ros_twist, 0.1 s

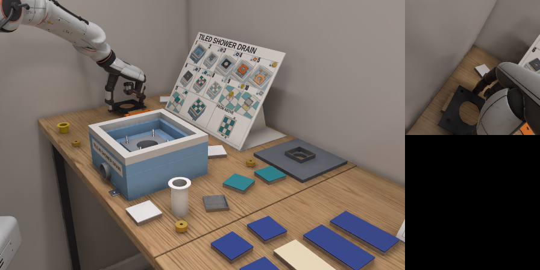R 836 -241 26, 11 7 -99, 57 -82 1, 67, tips 21 6 177, 22 126 178, 9 62 91, -14 58 81, -31 59 73. Base. Camera -486 -464 492, 91 -4 -41, -3 -100 1

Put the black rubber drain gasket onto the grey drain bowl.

twist: {linear: {x: -0.031, y: -0.010, z: 0.116}, angular: {x: 0.00, y: 0.00, z: 0.00}}
gripper: {position: 0.052}
thumb: {thumb_x: 0.000, thumb_y: 0.000, thumb_z: 0.000}
index: {index_x: 0.000, index_y: 0.000, index_z: 0.000}
middle: {middle_x: 0.000, middle_y: 0.000, middle_z: 0.000}
ring: {ring_x: 0.000, ring_y: 0.000, ring_z: 0.000}
little: {little_x: 0.000, little_y: 0.000, little_z: 0.000}
cmd_vel: {linear: {x: 0.000, y: 0.000}, angular: {z: 0.00}}
